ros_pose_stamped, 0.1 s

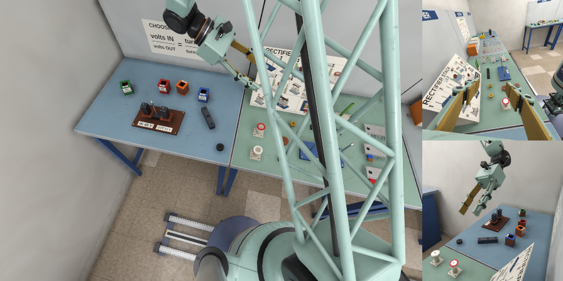R 623 201 321, 2 -84 -55, -96 14 -25, 80. Camera 43 227 817, 46 13 -88, 26 -96 0
pose: {position: {x: 0.6229, y: 0.2012, z: 0.3206}, orientation: {x: 0.531, y: -0.702, z: 0.387, w: 0.275}}
gripper: {position: 0.0803}

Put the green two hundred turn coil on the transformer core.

pose: {position: {x: 0.6096, y: 0.2421, z: 0.3046}, orientation: {x: 0.473, y: -0.746, z: 0.353, w: 0.309}}
